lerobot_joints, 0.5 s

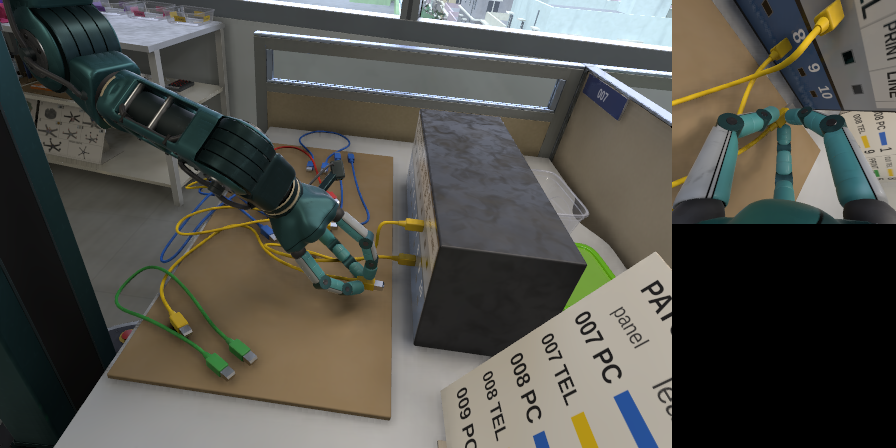R joints 27 3 80 41 -78 19, 506 -96 58, 72 -9 -69, 24 -90 36, 12, tips 0 -16 153, 9 5 151, -14 8 153. Torso joints 762. Base. Camera 474 -535 442, -2 82 -57, 100 7 7
{"j1.pos": 26.9, "j2.pos": 3.1, "j3.pos": 80.1, "j4.pos": 40.8, "j5.pos": -77.7, "j6.pos": 18.6, "grip.pos": 8, "thumb_x.pos": 0.0, "thumb_y.pos": -15.6, "thumb_z.pos": 152.9, "index_x.pos": 9.2, "index_y.pos": 5.3, "index_z.pos": 150.9, "middle_x.pos": -13.9, "middle_y.pos": 8.0, "middle_z.pos": 152.9, "t1.pos": 762.3, "forward.pos": 0.0, "left.pos": 0.0, "turn_left.pos": 0.0}

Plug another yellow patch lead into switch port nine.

{"j1.pos": 25.0, "j2.pos": 5.1, "j3.pos": 78.0, "j4.pos": 41.0, "j5.pos": -78.6, "j6.pos": 16.7, "grip.pos": 0, "thumb_x.pos": 0.0, "thumb_y.pos": -12.5, "thumb_z.pos": 152.3, "index_x.pos": 10.5, "index_y.pos": 5.9, "index_z.pos": 151.7, "middle_x.pos": -11.0, "middle_y.pos": 6.1, "middle_z.pos": 152.0, "t1.pos": 762.3, "forward.pos": 0.1, "left.pos": 0.0, "turn_left.pos": 0.0}
